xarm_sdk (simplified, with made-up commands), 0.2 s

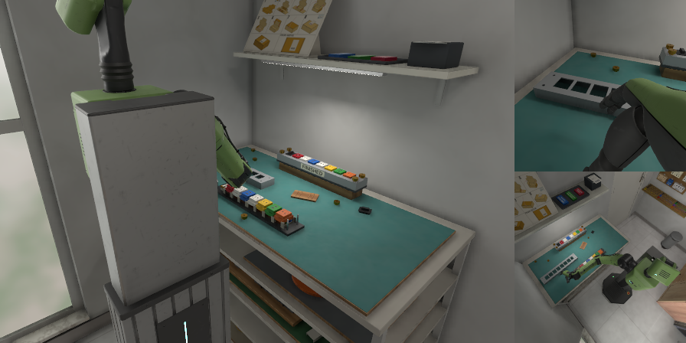R 537 -490 912, 48 0 -88, 2 -100 1, 96, tips 15 -12 123, 24 106 124, 6 107 125, -10 40 66. Base. Camera -707 234 1483, 70 -59 -40, -64 -77 1
arm.set_servo_cartesian([537.2, -489.8, 911.6, 179.0, -28.9, 1.7])
arm.set_gripper_position(850)
arm.move_thumb(15.0, -12.2, 123.0)
arm.move_index(23.9, 105.6, 124.3)
arm.move_middle(6.5, 106.7, 125.0)
arm.move_ring(-9.9, 40.2, 65.7)
base.move(0.0, 0.0, 0.0)

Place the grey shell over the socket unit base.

arm.set_servo_cartesian([537.4, -499.7, 915.5, 177.6, -26.0, 2.9])
arm.set_gripper_position(839)
arm.move_thumb(15.1, -4.5, 125.0)
arm.move_index(23.9, 99.5, 126.4)
arm.move_middle(6.5, 101.5, 125.5)
arm.move_ring(-10.2, 40.4, 65.7)
base.move(0.8, 0.0, 0.0)
